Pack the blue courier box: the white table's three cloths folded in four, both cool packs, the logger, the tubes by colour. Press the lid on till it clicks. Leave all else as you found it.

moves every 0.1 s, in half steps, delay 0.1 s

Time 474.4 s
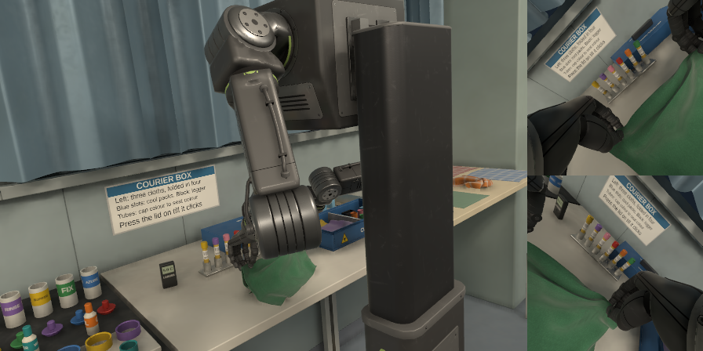C511 R512598510496600505435494575000t515537601i517550605m503549604r489546602l477547592e603544507 L479598479497600503563505422000t514462602i519451605m503453604r489457603l477456592e501545385

R488450514e500502487 L482450518503500503500
R490450514502500501500e500506473 L484452517
R489450512502500501500e501508462 L484450517504500501500
R487450512503500503500e498510461 L484450515505500503500
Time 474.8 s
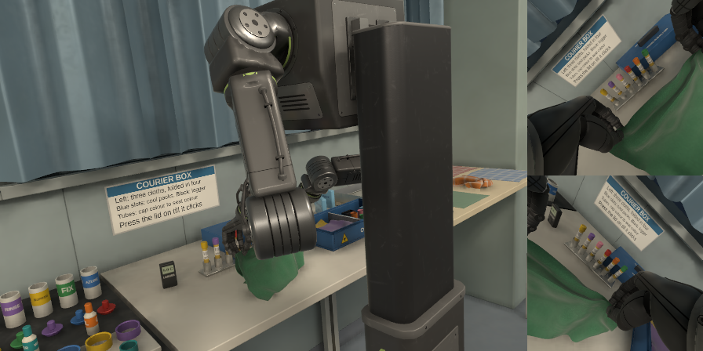C511 R510590512495600505435493575000t515537601i517550605m503549604r489546602l477547592e603545504 L476591482495600505562507422000t514462602i519451605m503453604r489458603l477456592e499546386

R488452514e496510459 L486452515
R488456514503500503500e492510459 L488456514
R491464511e493510462 L489464512502500501500
R494472508504500501500e493508469 L492472509
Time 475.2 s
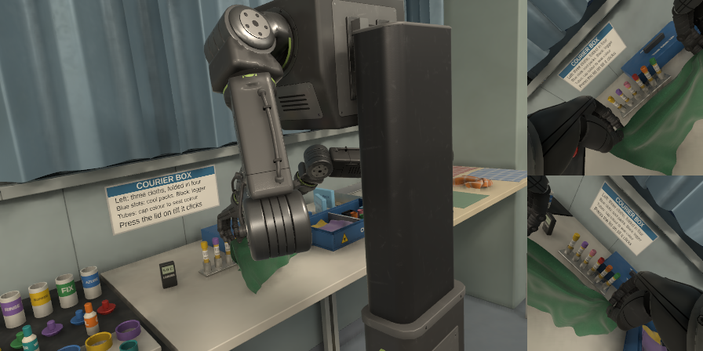C511 R508583514494600507435491575000t515537601i517550605m503549604r489546602l477547592e602546498 L474584484494600507562509422000t514462602i519451605m503453604r489458603l477456592e498547388

Re494506479 L495482504501500502500
hold
hold
R500498500
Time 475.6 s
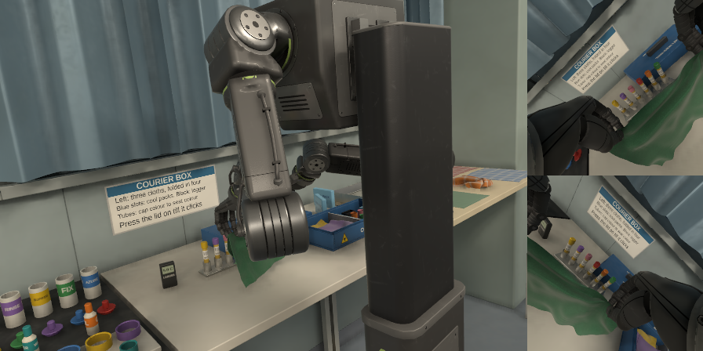C511 R508580515494599508435490575000t515537601i517550605m503549604r489546602l477547592e601547496 L473581485494600507562510422000t514462602i519451605m503453604r489458603l477456592e498547389

L500500500
hold
L500500500
hold
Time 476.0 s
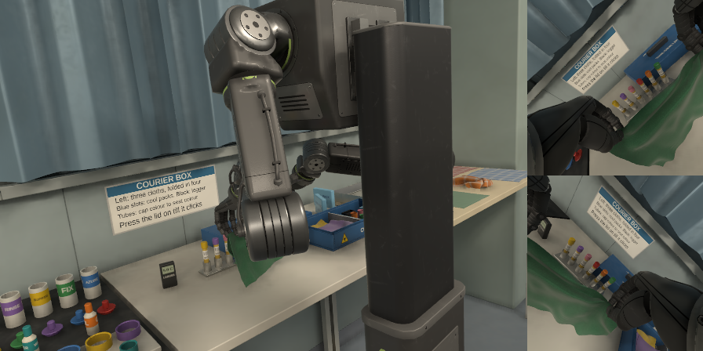C511 R508580515494599508435489575000t515537601i517550605m503549604r489546602l477547592e601547496 L473581485494600507562510422000t514462602i519451605m503453604r489458603l477456592e498547389

hold
hold
R505496494e505498488 L505496494
R509494489501500502500e511496474 L509490489502500501500
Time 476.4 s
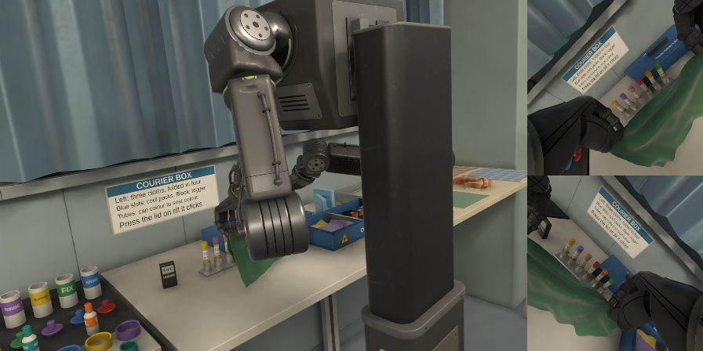C511 R508580515494599508435489575000t515537601i517550605m503549604r489546602l477547592e601547495 L473581485494600507562510422000t514462602i519451605m503453604r489458603l477456592e498547389

R518488478501500504500e520492454 L519484480505500503500
R526484469503500503500e529488437 L524480470
R533484463503502503500e537482428 L533480463505500503500
R537488457503502503500e540476433 L535484458505500503500
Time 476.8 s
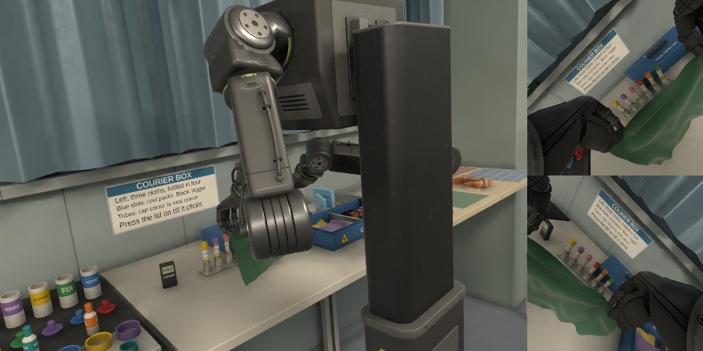C511 R510578512492599509435488575000t515537601i517550605m503549604r489546602l477547592e605546487 L476578482493599509562512423000t514462602i519451605m503453604r489458603l477456592e500544384

R540494454 L540492454
R542498454502500501500 L542498454
R540506454 L540506454
R535514458 L536512460e518466457
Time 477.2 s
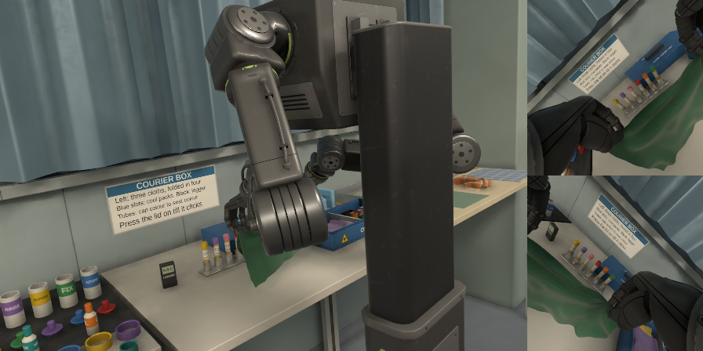C511 R516577505491599510436486575000t515537601i517550605m503549604r489546602l477547592e612541480 L482577475492599511562514423000t514462602i519451605m503453604r489458603l477456592e505539376

R523524472498500499500 L523524474498500499500e509480474
R507534489497500497500 L509534489495500497500e498498494
R495546506492500494500 L494546506492500494500e490514514
R484554517491500492500 L484554517491500492500e482526529
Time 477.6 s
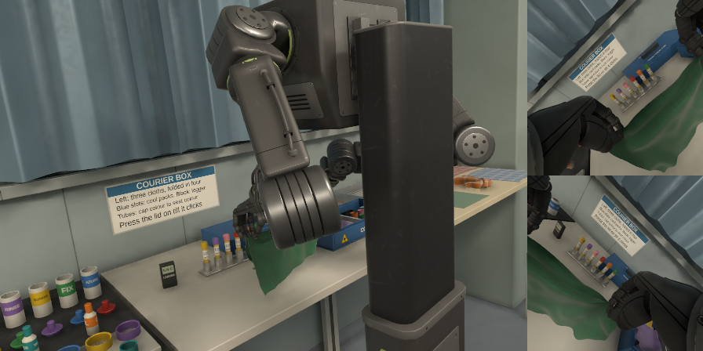C511 R520581501491599510435487575000t515537601i517550605m503549604r489546602l477547592e614540478 L486581471492599510562513423000t514462602i519451605m503453604r489458603l477456592e506537374

R480556523489500491500 L480556523489500491500e478530536
R477552526489500491500 L477552526489500491500e474532539
R477548528489500491500 L475548528489500491500e474532544
R474544531489500491500 L474544531489500491500
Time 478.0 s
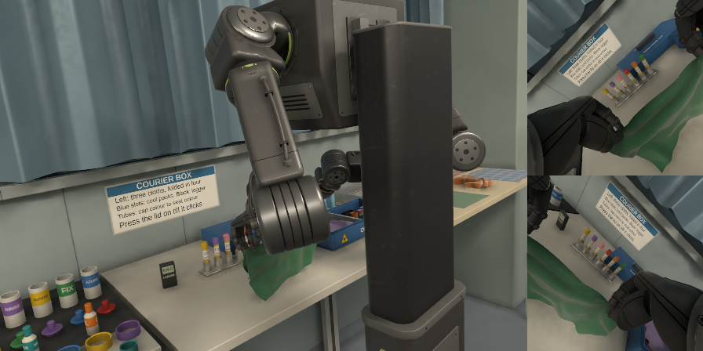C511 R517589504496600504435494576000t515537601i517550605m503549604r489546602l477547592e609543482 L483589474497600504563505422000t514462602i519451605m503453604r489458603l477456592e502542380

R473542533489500491500 L473542533489500491500
R469540535488500489500 L471540534489500491500
R469540537489500491500 L469540535489500491500
R469540537489500491500 L467538537489500491500
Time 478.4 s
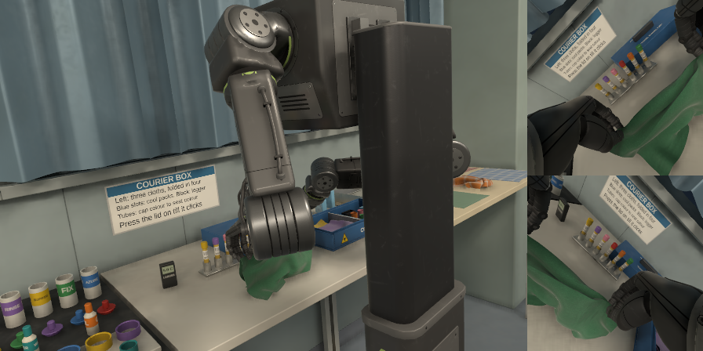C511 R513596509502600498435502576000t515537601i517550605m503549604r489546602l477547592e602547486 L479596479502600498563498422000t514462602i519451605m503453604r489458603l477456592e498546388

R469538537489500491500 L467538537489500491500
R469538535489500491500 L469538537491500490500
R469538535491500492500 L471540534491500492500
R471538534491500492500 L471540534491500492500i498512495
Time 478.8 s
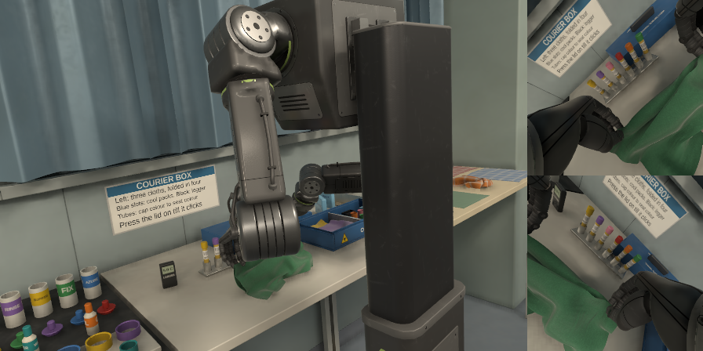C511 R508602514507599492435510575000t515537601i517550605m503549604r489546602l477547592e595550490 L474602485507599492562490423000t514462602i519451605m503453604r489458603l477456592e493550396

R471538534492500494500 L471538534491500492500
R471538534492500494500 L471536536491500492500e457512551
R471538534492500494500 L471536534492500494500e446508548
R472534532492500494500 L472534532493500496500e448506543
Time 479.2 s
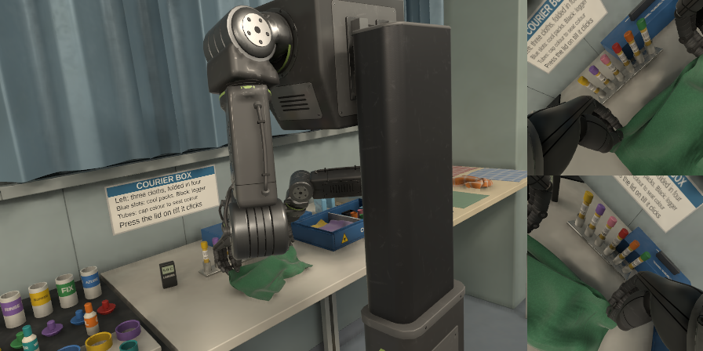C511 R504609520510599488436516575000t515537601i517550605m503549604r489546602l477547592e587552495 L470609490511599487562483423000t513462602i517451605m503453604r489458603l477456592e488552404

R477526526494500495500 L476528524494500495500
R483520520497500497500 L482520518
R491512511498500499500 L491510511
hold
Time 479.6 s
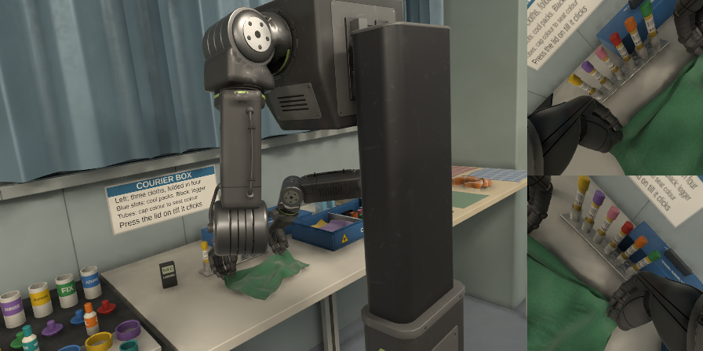C511 R500613524513598484436520574000t515537601i517550605m503549604r489546602l477547592e582552497 L466613494513598484561480424000t513462602i517451605m503453604r489458603l477456592e483553409

hold
hold
R501498498
hold
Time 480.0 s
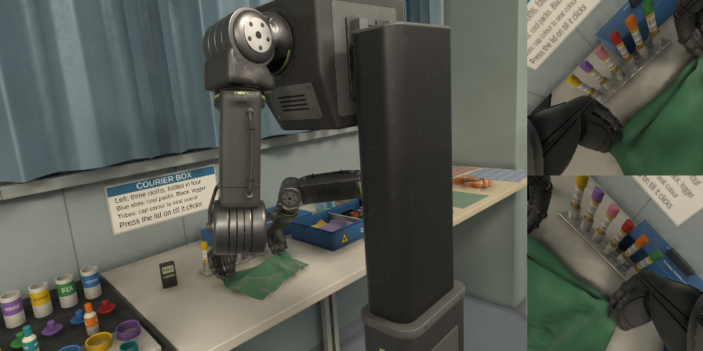C511 R500613524513598484436521574000t515537601i517550605m503549604r489546602l477547592e582552498 L465613495513598484561480424000t513462602i517451605m503453604r489458603l477456592e483553410

Lt502488495m501504499
Lt502489495i500511496
L499500498t501490495
Lt501494497i500508497m500502499r500499500l499499500
L499502498498500501500t500503501i500503499m500498500r500494500l499495500
L500500500t499510503i500498500m500495501r500490500l500493500
L500500500r500493500l500494500
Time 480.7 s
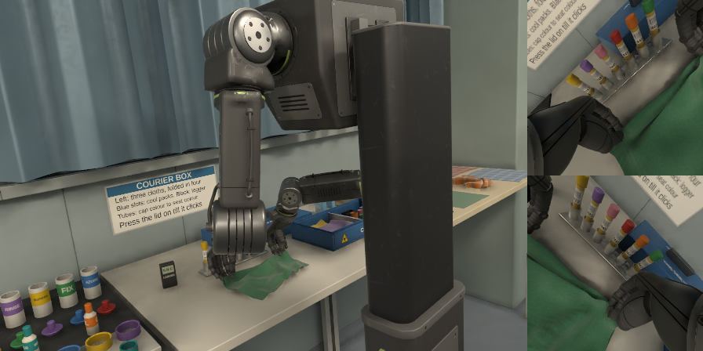C511 R500613524513598484436521574000t515537601i517550605m503549604r489546602l477547592e582552498 L465614494513598484561479424001t513466603i518452605m503451605r489452602l477451592e483553410

L500498500t499511501i500493500m500494500r500493500l500494500
L500496500t500504500i500498500m500499500r500499500l500497500
L500490500502500501500t500506500i500494500m500495500r500495500l500493500
L500484500505500503500t500502500i500498500m500498500r500498500l500497500
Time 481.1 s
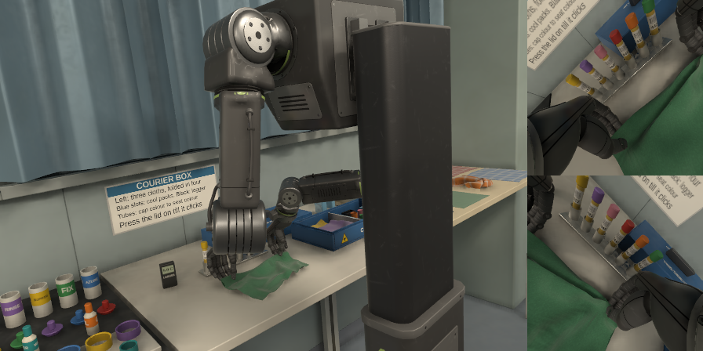C511 R500613524513598484436521574000t515537601i517550605m503549604r489546602l477547592e582552498 L465613495513598484561479424015t512475605i518447605m503447605r489447602l477445592e483553410

L500476500506502505500t500506500i500494500m500494500r500494500l500494500
L501470498506502506500t500502500i500498500m500498500r500498500l500498500
L510464491509506508500t500505500i500495500m500495500r500495500l500495500
L518460482511510507500t500502500i500498500m500498500r500498500l500498500
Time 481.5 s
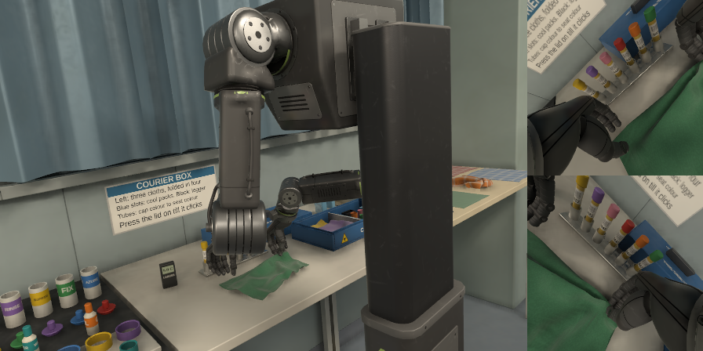C511 R500613524513598484436521574000t515537601i517550605m503549604r489546602l477547592e582552498 L465609495510599487561484423025t512479605i518442605m503442605r489442603l477440592e483552408

L530458470513514509500t500504500i500497500m500496500r500496500l500496500
L542460460516518510500m500498500l500498500
L549470454514518510500
L552480451513518509500
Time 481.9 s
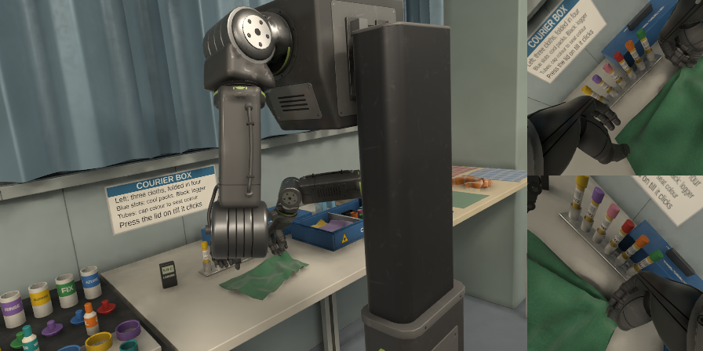C511 R500613524513598484436521574000t515537601i517550605m503549604r489546602l477547592e582552498 L470603490504600494555493417031t512483605i518439605m503439605r489438603l477437592e485550398

L552488451510516505500
L551492455509516503500
L543496462507512504500
L533498471505510503500
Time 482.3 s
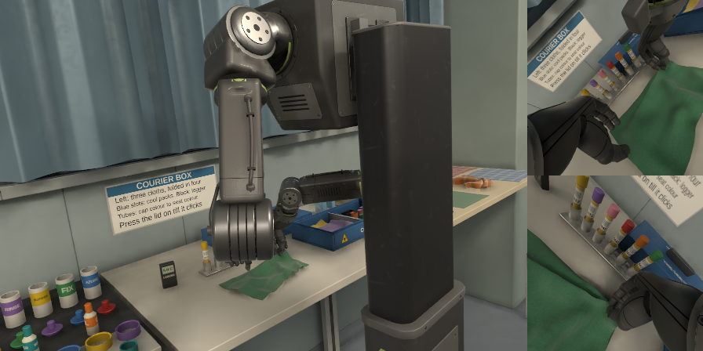C511 R500613524513598484436521574000t515537601i517550605m503549604r489546602l477547592e582552498 L478602483501600499548499412031t512483605i518439605m503439605r489438603l477436592e487547389

L521500481
hold
hold
hold
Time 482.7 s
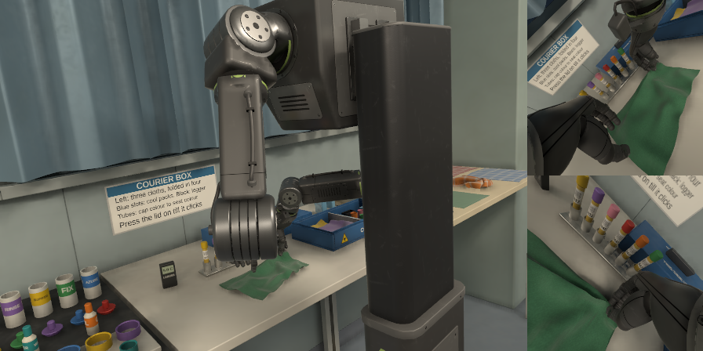C511 R500613524513598484436521574000t515537601i517550605m503549604r489546602l477547592e582552498 L480602481500600500546500411032t512483605i518439605m503439605r489438603l477436592e488546386

hold
L503500497500504500500i500499500
L505500496500510500500t500501500m500499500r500499500l500499500
L509500495500518500500
L511502495501526502500t500502500i500498500m500498500r500499500l500498500
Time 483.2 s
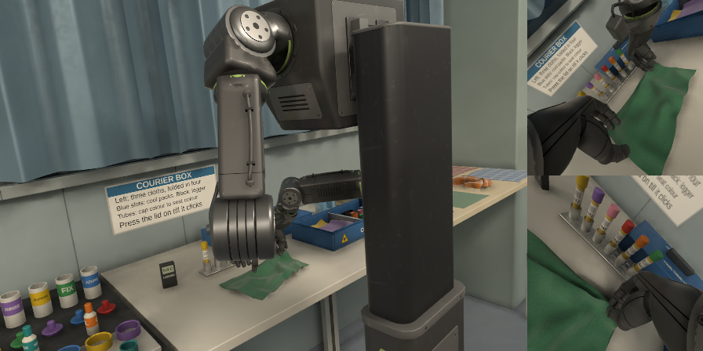C511 R500613524513598484436521574000t515537601i517550605m503549604r489546602l477547592e582552498 L481602481500600500542500409033t512483605i518438605m503438605r489437603l477436592e486545385

L513504494502532501500
L512506492502536501500m500498500r501499500l500498500
L514506492502538499500m500499500
L514508492500538500500t501501500r500499500
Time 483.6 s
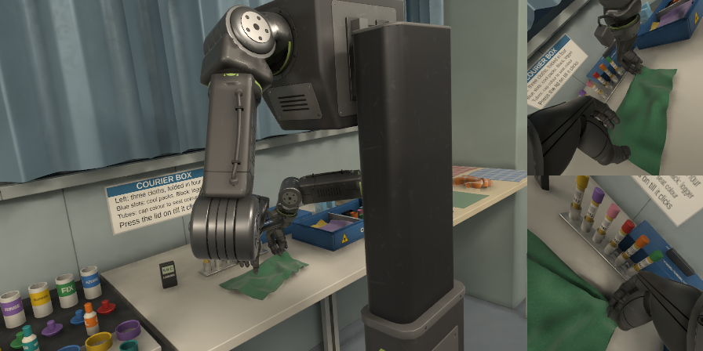C511 R500613524513598484436521574000t515537601i517550605m503549604r489546602l477547592e582552498 L483602480499600501525501403036t512485605i518436605m503436605r490436603l477434592e479544384

L515510493500538500500
L515510493500538500500
L513510494500540500500
L515510493500540500500
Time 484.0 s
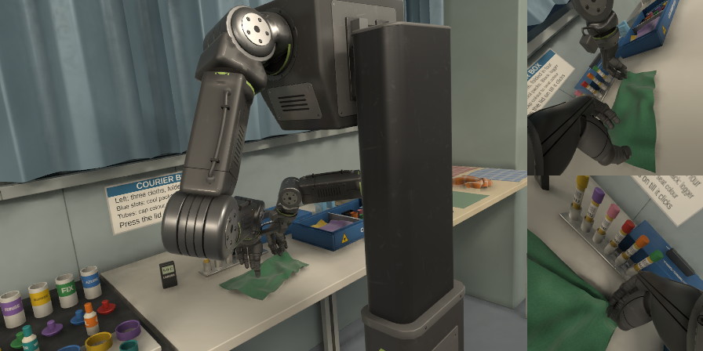C511 R500613524513598484436521574000t515537601i517550605m503549604r489546602l477547592e582552498 L485604479499600501504501400037t513486605i518436605m503436605r489436603l477433592e470542385

L515512493499542498500
L514514492499542498500
L513514494499544498500
L513516494500544500500
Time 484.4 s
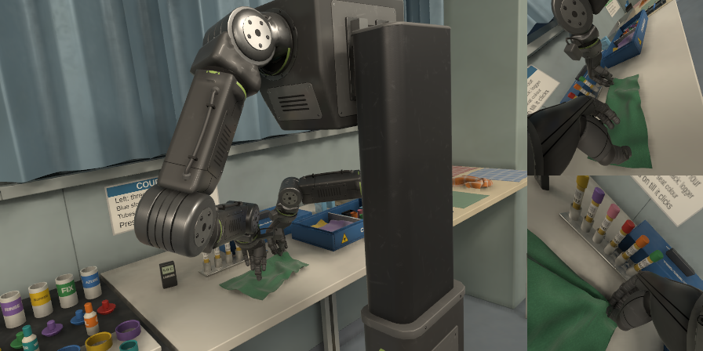C511 R500613524513598484436521574000t515537601i517550605m503549604r489546602l477547592e582552498 L487606478500600501481501402037t513486605i518436605m503436605r489436603l477433592e460540388

L510520493500540500500
L509524495500536500500
L507530496500530500500
L506536498500524500500
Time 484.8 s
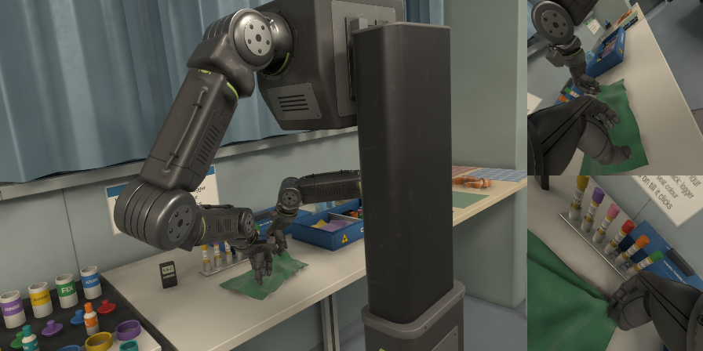C511 R500613524513598484436521574000t515537601i517550605m503549604r489546602l477547592e582552498 L488610477500600501462501408037t513486605i518436605m503436605r489436603l477433592e453538392

L504536499500516500500
L504532499500510500500
L504522499
hold
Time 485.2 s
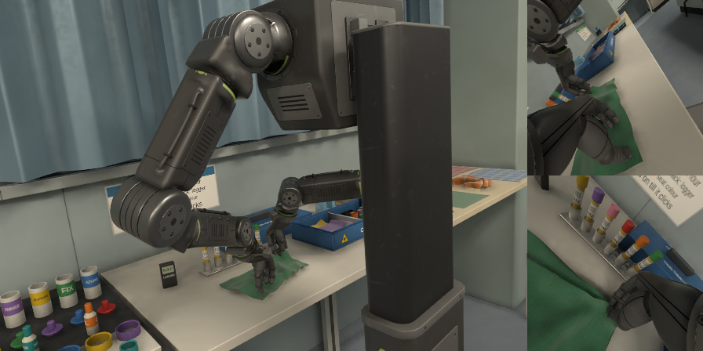C511 R500613524513598484436521574000t515537601i517550605m503549604r489546602l477547592e582552498 L488615477500600501455501411037t513486605i518436605m503436605r489436603l477433592e452538396

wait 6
L504500499
hold
hold
hold
hold
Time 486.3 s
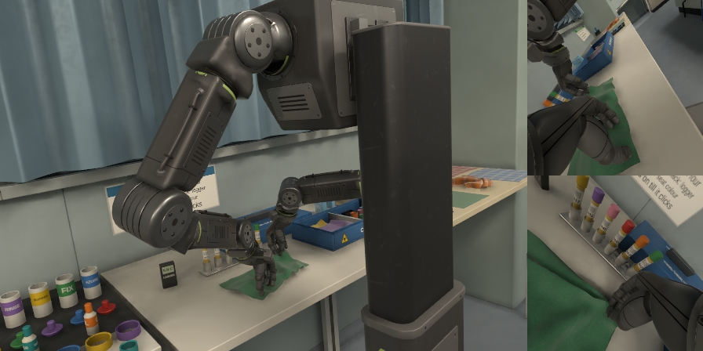C511 R500613524513598484436521574000t515537601i517550605m503549604r489546602l477547592e582552498 L489616477500600501455501411037t513486605i518436605m503436605r489436603l477433592e452539396

L501500498
L501504498
L501506498
L502508499
L502508499
L502508499i500499500
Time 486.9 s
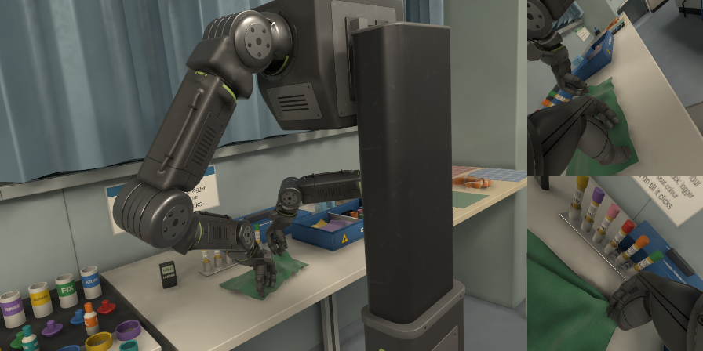C511 R500613524513598484436521574000t515537601i517550605m503549604r489546602l477547592e582552498 L489617477500600501455501411037t513486604i518436605m503436605r489436603l477433592e452539396

hold
L499506498i499499500
L499504498m500499500
hold
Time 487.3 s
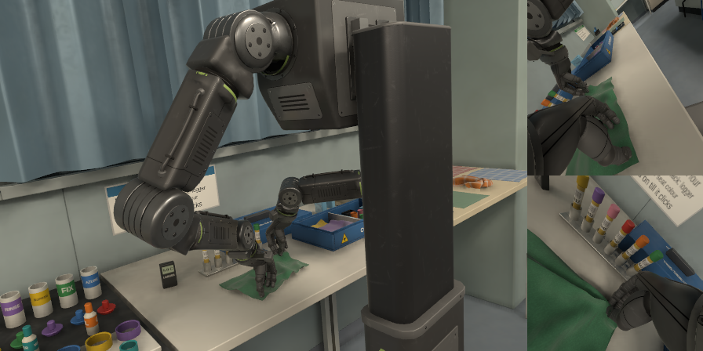C511 R500613524513598484436521574000t515537601i517550605m503549604r489546602l477547592e582552498 L489617477500600501455500411037t513486604i517436605m503436605r489436603l477433592e452539396

Li500499500
hold
Lt499500500
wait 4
Lt500497500i500501500m500501500r500504500l500504500
L502506499t501489499i500505500m500503500r500505500l500505500
L502506499502502499500t501481496i500510499m500505499
Lt502479495i500511498m500506499r500503500l500503500
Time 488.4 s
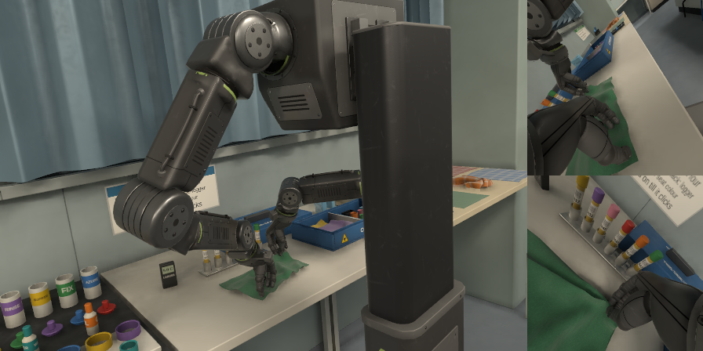C511 R500613524513598484436521574000t515537601i517550605m503549604r489546602l477547592e582552498 L489617477500600501455501411030t513481604i517438605m503437605r489439603l477437592e452539396

L502504499t501484496i500510498m500507499r500504500l500505500
Li500508498m500506499r500505500l500506500
L500504500t500495499i500506499m500505500r500505500l500505500
Lt500495499i500506499m500504500r500505500l500504500
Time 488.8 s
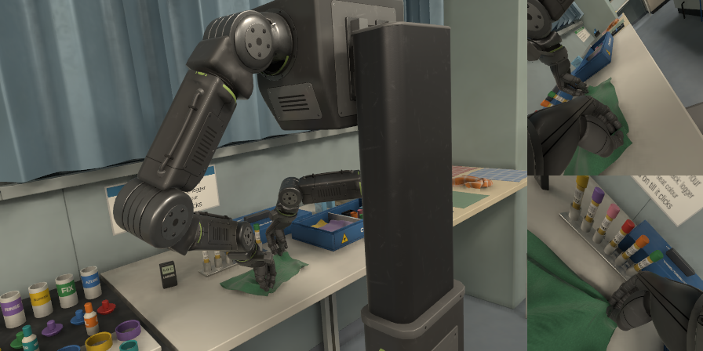C511 R500613524513598484436521574000t515537601i517550605m503549604r489546602l477547592e582552498 L489617477500600501454502411004t514463600i517448603m503445604r489445603l477443592e452539397

L500504500502500499500t501494498i500507499m500504500r500504500l500504500
L500506500t501493497i500507498m500504499r500504500l500504500
Li500508498l500503500
Lt501492497m500502500r500503500l500503500
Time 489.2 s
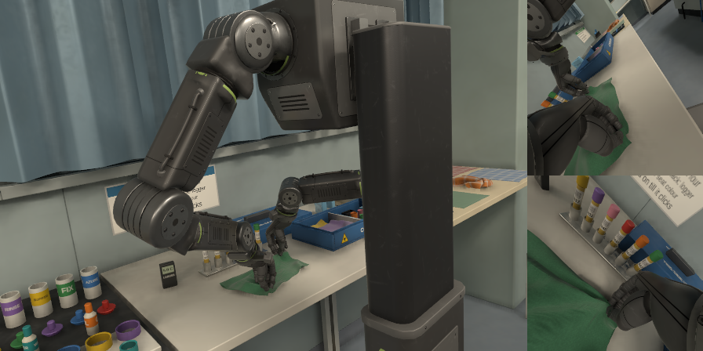C511 R500613524513598484436521574000t515537601i517550605m503549604r489546602l477547592e582552498 L489617478501600503454503411001t514463601i518449604m503450603r489450603l477448592e452539397

Li499508498
L502506499500498500500t501491497i499508498m500502500
Li499509498r500501499l500501500
L500504500t501490496m500502499r500502500l500501500
L500506500500500500500i500510497m500502500r500502500l500502500
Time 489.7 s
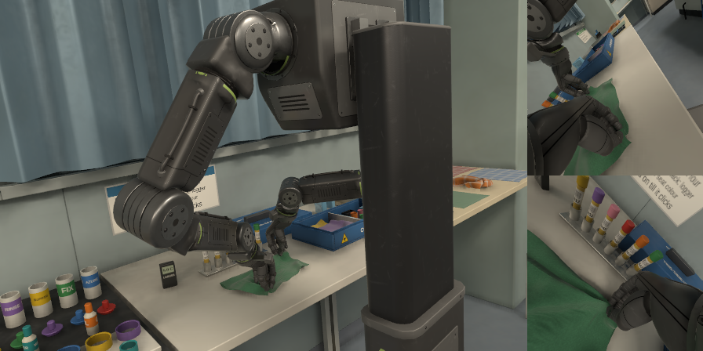C511 R500613524513598484436521574000t515537601i517550605m503549604r489546602l477547592e582552498 L489617478501600503455503411000t513463601i517450604m503452603r489453602l477451592e452539396

L500506500t502489496m500502500
Lm500502500
Lt502488495i499510497m500503499r500501500l500501500
hold
Li499511496r500501500l500501500
Lt502488495r500501500
hold
Ll499501500
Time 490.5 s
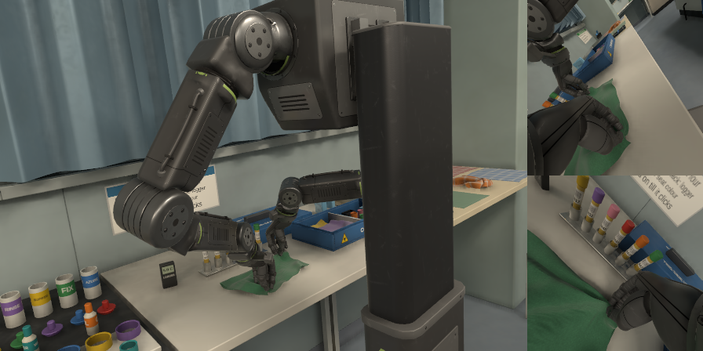C511 R500613524513598484436521574000t515537601i517550605m503549604r489546602l477547592e582552498 L489617478501600503454504411000t513463602i518450605m503453604r489456602l477454592e452539397

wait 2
L498500501
L496492501
L493480504
L487468506m501503499r500501500
L484460509t502488495
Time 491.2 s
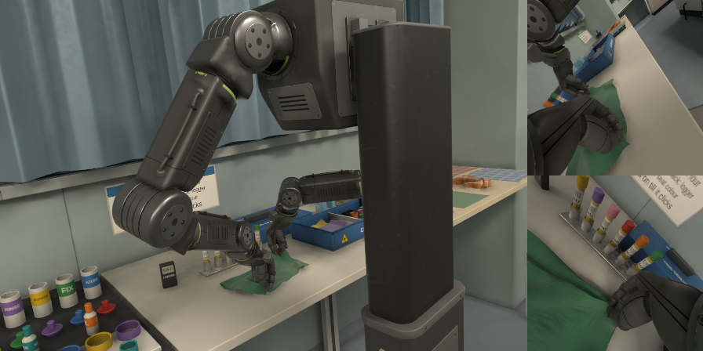C511 R500613524513598484436521574000t515537601i517550605m503549604r489546602l477547592e582552498 L489615478501600503454503411000t513462602i518452605m503453604r489456602l477454592e451538396

L483454512
L479454513i499510497m500504499
L477452515l500501500
L476454518t502487494i499511496
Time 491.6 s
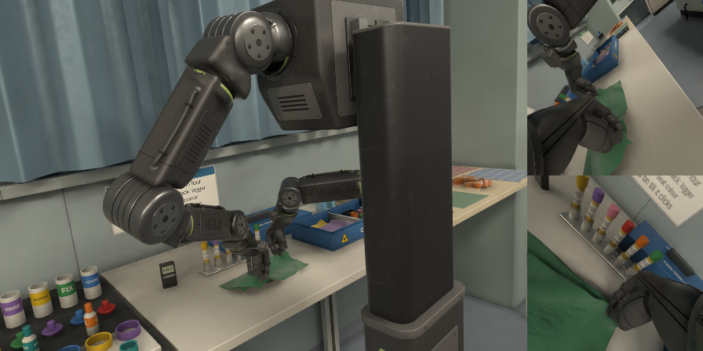C511 R500613524513598484436521574000t515537601i517550605m503549604r489546602l477547592e582552498 L485609480501600503455503411000t513462602i518452605m504453604r489456602l477454592e447535396

L474456518i499511496m500504498r500501500
L473460523l500501500
L472462523
L468464526m500504498
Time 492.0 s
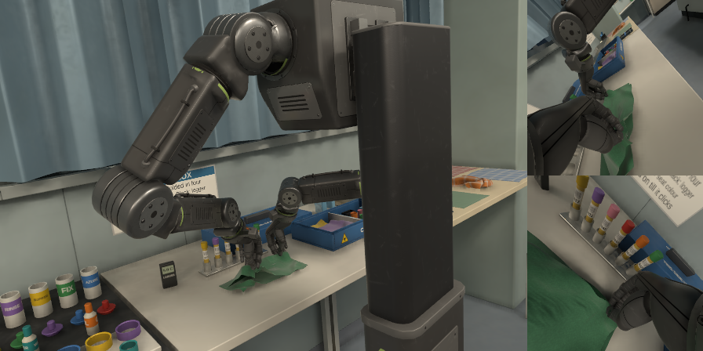C511 R500613524513598484436521574000t515537601i517550605m503549604r489546602l477547592e582552498 L481602483501600503455503411000t512463602i517452605m503454604r489457602l477456592e443533398

L467466529
L466470531
L466474533
L464480534
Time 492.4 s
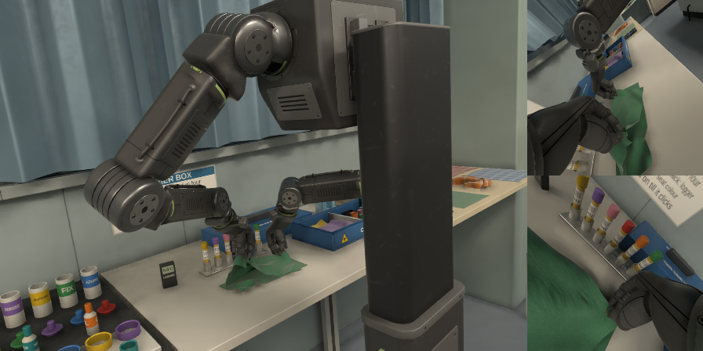C511 R500613524513598484436521574000t515537601i517550605m503549604r489546602l477547592e582552498 L476597488501600503455503411000t512463602i517452605m503454604r489457602l477456592e440531401

L465486536
L465490536
L465492536
L465496536
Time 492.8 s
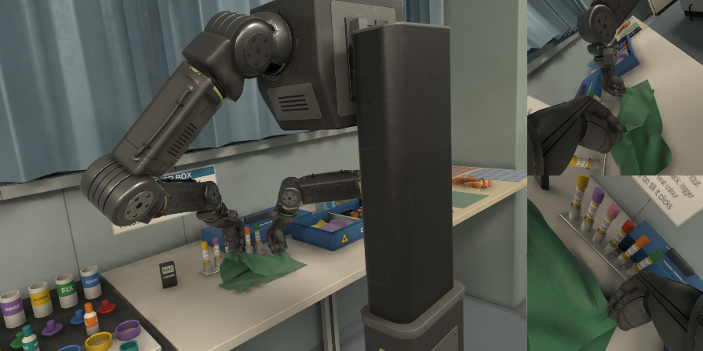C511 R500613524513598484436521574000t515537601i517550605m503549604r489546602l477547592e582552498 L470595494501600503455503411000t512463602i517452605m503454604r489457602l477456592e437530405

L467496535500500500500
L474498531
L482498522
L490498514
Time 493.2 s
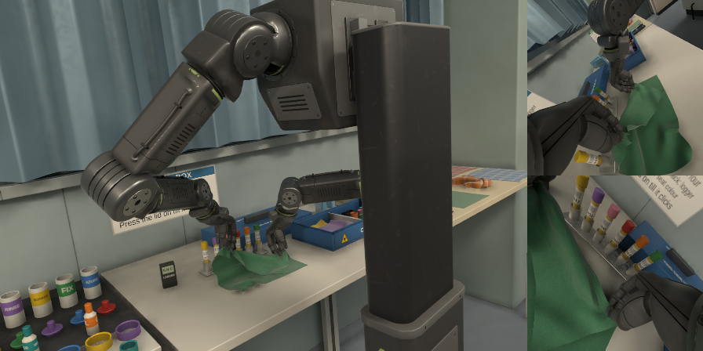C511 R500613524513598484436521574000t515537601i517550605m503549604r489546602l477547592e582552498 L465595499502600503454503411000t512463602i517452605m503454604r489457602l477456592e436529410

hold
hold
hold
hold
L505500496
